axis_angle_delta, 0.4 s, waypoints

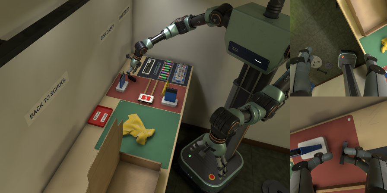R 377 -659 64, 21 -21 -96, -91 -41 -11, 24, tips 0 -21 130, 12 20 130, -12 20 130. L 657 237 318, 0 0 -100, 0 -100 0, 126, tips 0 75 145, 12 -74 147, -12 -74 147. Base. Camera 1181 445 1090, -49 -56 -67, -79 62 6

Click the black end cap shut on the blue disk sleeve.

right position: -1.3 0.0 -1.1; rotation: -0.03 0.46 -0.89 13.8; gripper: 2.4; thumb: 0.0 0.0 0.0; index: 0.0 0.0 0.0; middle: 0.0 0.0 0.0
left position: 0.0 0.0 0.0
base: 0.0 0.0 0.0
